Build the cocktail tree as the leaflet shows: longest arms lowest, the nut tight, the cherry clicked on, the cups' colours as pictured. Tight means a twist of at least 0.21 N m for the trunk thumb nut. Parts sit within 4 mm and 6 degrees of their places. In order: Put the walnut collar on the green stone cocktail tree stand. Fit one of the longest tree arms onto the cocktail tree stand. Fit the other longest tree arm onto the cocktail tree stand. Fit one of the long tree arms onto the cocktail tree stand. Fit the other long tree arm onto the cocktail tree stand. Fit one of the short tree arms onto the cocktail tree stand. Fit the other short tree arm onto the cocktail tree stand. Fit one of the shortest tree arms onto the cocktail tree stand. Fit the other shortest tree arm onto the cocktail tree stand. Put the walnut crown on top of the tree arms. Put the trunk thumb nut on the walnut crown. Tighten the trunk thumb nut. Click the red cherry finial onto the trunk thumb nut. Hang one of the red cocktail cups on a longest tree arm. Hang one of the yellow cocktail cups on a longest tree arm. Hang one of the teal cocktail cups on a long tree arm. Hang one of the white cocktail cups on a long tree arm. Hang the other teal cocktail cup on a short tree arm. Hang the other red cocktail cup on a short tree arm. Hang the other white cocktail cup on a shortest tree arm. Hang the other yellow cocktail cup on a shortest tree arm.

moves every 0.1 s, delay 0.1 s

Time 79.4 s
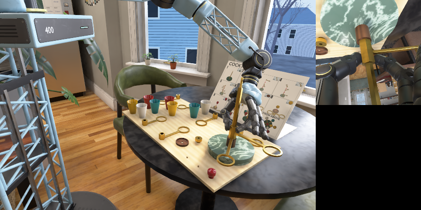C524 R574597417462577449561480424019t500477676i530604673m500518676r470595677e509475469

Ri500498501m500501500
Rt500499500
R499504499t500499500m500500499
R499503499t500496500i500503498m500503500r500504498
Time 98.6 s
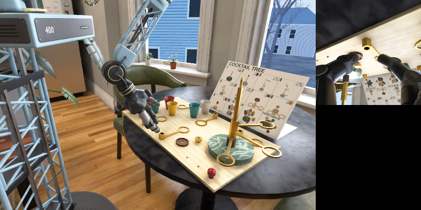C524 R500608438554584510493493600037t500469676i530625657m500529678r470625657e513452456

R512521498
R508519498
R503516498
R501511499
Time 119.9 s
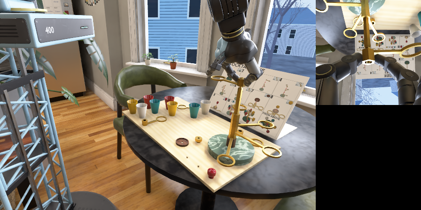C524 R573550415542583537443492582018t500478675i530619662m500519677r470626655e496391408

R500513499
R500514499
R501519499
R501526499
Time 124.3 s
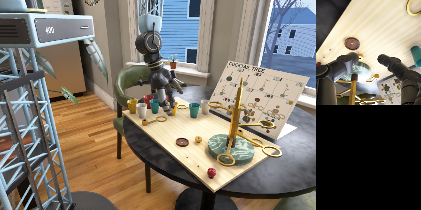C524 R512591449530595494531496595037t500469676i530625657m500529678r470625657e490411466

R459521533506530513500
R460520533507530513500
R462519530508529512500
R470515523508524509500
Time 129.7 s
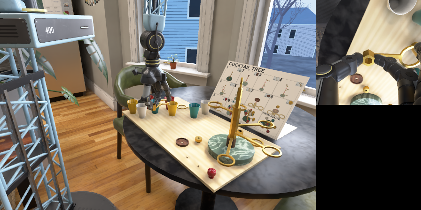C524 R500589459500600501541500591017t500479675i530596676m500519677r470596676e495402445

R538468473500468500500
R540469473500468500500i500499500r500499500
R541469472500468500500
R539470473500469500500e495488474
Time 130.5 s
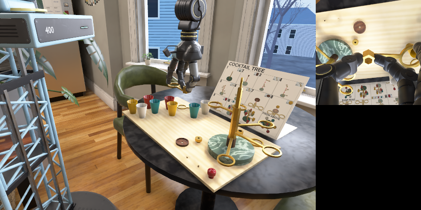C524 R534561439500600500450500587017t500479675i530594676m500519677r470594676e492387404

R539474474501469500500e502504475
R539474473501468500500
R541474472501467500500
R541474472501466500500
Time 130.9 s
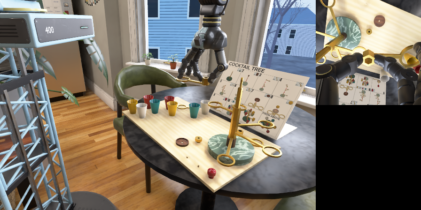C524 R549551431500600500419500559017t500479675i530594676m500519677r470595676e491387390

R541475472500466500500
R540477473500468499500
R533485477501474499500
R524493482501481500500
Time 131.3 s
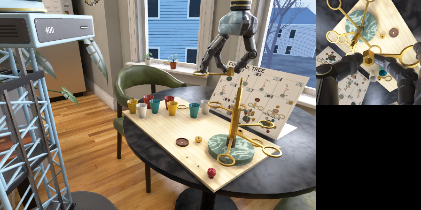C524 R566539420500600500401500513017t500479675i530594676m500519677r470595676e491391373

R514501490500489500500
R506505496500495500500
R501505499
R500503498500500499500
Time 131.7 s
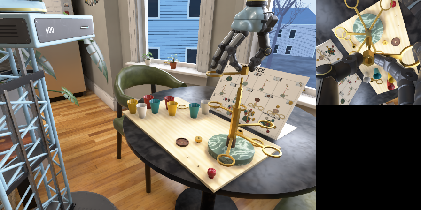C524 R574538416499600500400499493017t500479675i530594676m500519677r470595676e493396367

hold
hold
hold
hold
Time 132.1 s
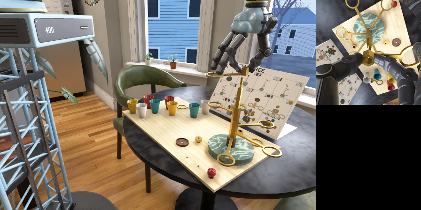C524 R574539415500600500400500493017t500479675i530594676m500519677r470595676e493396367

R500501499
R500501500
hold
hold
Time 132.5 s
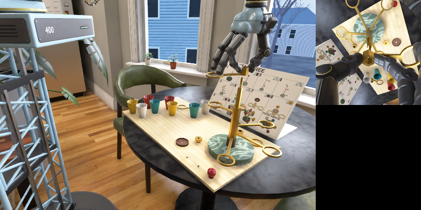C524 R574539416500600500400500493017t500479675i530594676m500519677r470595676e493396368

hold
R499502498
R498505498
R498510498
R498514498
R499517498
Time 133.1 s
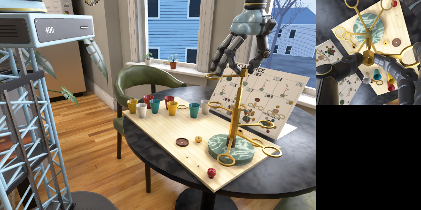C524 R573541415500600500400500493017t500479675i530594676m500519677r470595676e494397368

R499518498t500519493
R500518498499500500500
R500517498
R500514499
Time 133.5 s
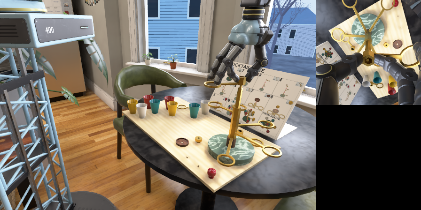C524 R573548415500600499400500493017t500479675i530594676m500519677r470595676e497401368

R500512499
R499511499
R499513499t500518493m500471487
R499516498
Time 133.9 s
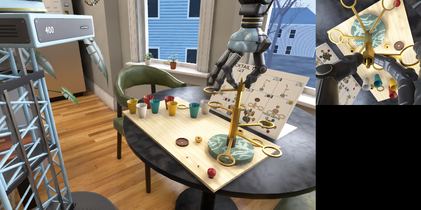C524 R573553415500600499400500493017t500478675i530594676m500519677r470595676e499403369

R499520498
R499525499
R499528499t500517493m500472487
R499524499m500473487
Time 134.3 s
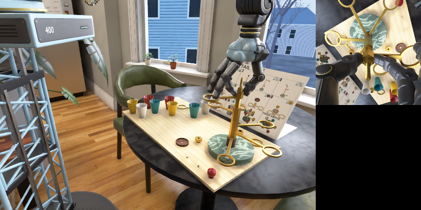C524 R573561415500600499400500493018t500478675i530594676m500519677r470595676e503408370

R499518499
R499511499m500473488
R499507499
R499504499
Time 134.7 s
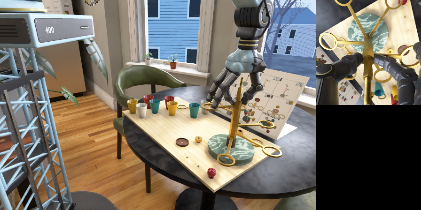C524 R573569415500600499400500493018t500478675i530594676m500519677r470595676e506413370

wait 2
Rt500509497m500486495
Rt500499500m500499500
Rm500501500
hold
Rt500500499m500501500
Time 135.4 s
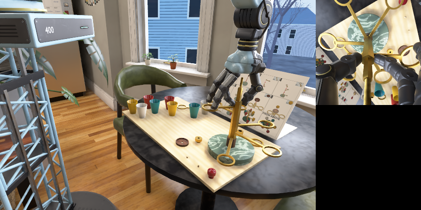C524 R573569415500600499400500493021t500476675i530594676m500521677r470595676e506413371

R500502498t500499500
Rt500495500i500502499m500505500r500502499
Rt500493500i500515492m500509500r500515492
Rt500493500i500517491m500510501r500520489
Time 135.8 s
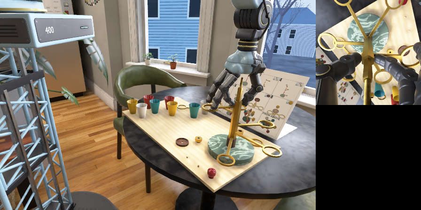C524 R573569415500600499400500493025t500474675i530595676m500522677r470595676e506413371

Rt500496500i500517490m500510501r500522486
Ri500515489m500507502r500516489
Ri500513490m500506502r500511491
Ri500510492
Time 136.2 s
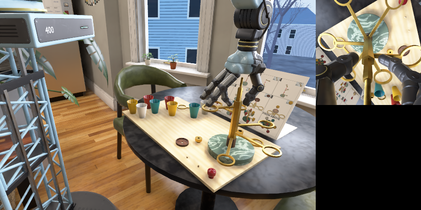C524 R573569415500600499400500493039t500469675i530619662m500531678r470621660e506413370

Rm500503501r500503497
Ri500503498m500502501r500502498
hold
Rm500501501
R500499499m500500501
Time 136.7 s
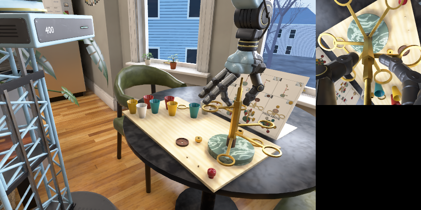C524 R573569415500600499400500493040t500469675i530625657m500532678r470624657e506413370

R500494499
R500483499m500499500
R500469498m500497499
R500456498
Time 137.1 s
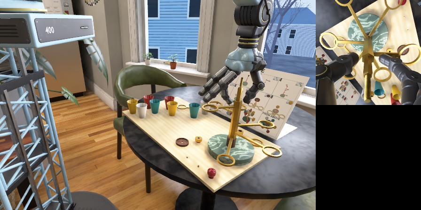C524 R573566415500600499400500493040t500469675i530625657m500532679r470624657e505411370

R500448498
R500452502501503501500
R498464508502507501500
R497484518504513501500
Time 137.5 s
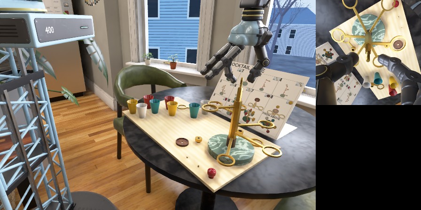C524 R573545416501600499400501495037t500469675i530625657m500529678r470625657e496399369

R495503527506519501500
R493518534506523500500
R493524536507525499500
R492526537507526499500
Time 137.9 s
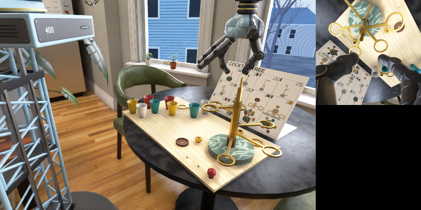C524 R570544427501600506402499521037t500469675i530625657m500529678r470625657e495396373

R491526537507526498500
R492526537506526497500
R492525538506526496500
R492524536505525496500
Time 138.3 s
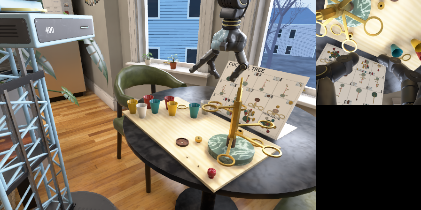C524 R566555444507599514418498557037t500469675i530625657m500529678r470625657e499398385

R492522533504523495500e510504573
R493521530504521495500e507506574
R493518525503517496500e504506574
R495515521502515497500e501506575
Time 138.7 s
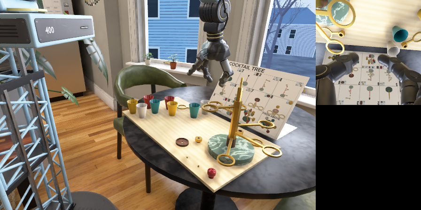C524 R562566460520597517445497584037t500469675i530625657m500529678r470625657e501398409

R495514520502514497500e497507578
R496514519502513496500e494510581
R496513518501512496500
R496512517500512497500
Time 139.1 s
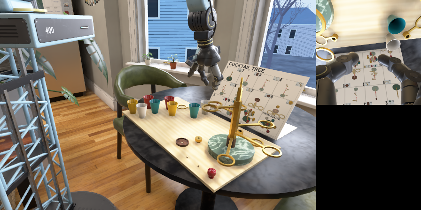C524 R560571469527595515463495593037t500469675i530625657m500529678r470625657e499400432

R496512517500512497500
R496512516500512497500
R496513517500513496500
R496514519500514496500
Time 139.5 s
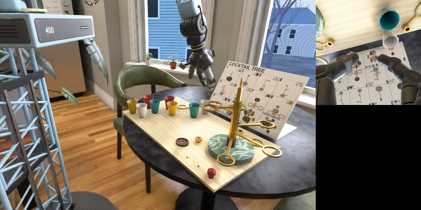C524 R559575476532594512478495598037t500469675i530625657m500529678r470625657e494402448

R496515520500514496500
R496515520500514496500
R496515520499514496500
R495515522499515495500
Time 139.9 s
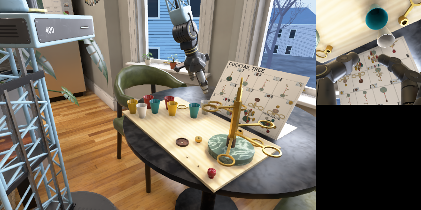C524 R557581485539592506499494600037t500469675i530625657m500529678r470625657e485409471

R495517523499516495500
R495517524498516495500
R495518524498517496500
R494518526498517495500
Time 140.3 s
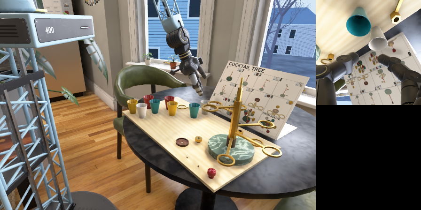C524 R555587495545589496522494597037t500469675i530625657m500529678r470625657e471421494

R494521530497520495500e442567563
R493523535497522494500e444574556
R494524536496523494500
R494524535496524494500
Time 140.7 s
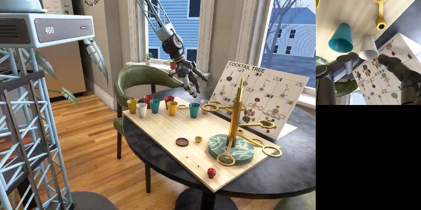C524 R551597510547586478553493585037t500469675i530625657m500529678r470625657e447446517

R494521530496520495500
R495515521497513497500
R497508510499507498500
hold
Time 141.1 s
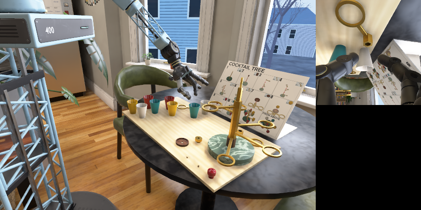C524 R549604521544582463572493569037t500469675i530625657m500529678r470625657e438462523

hold
R501501498
hold
hold
hold
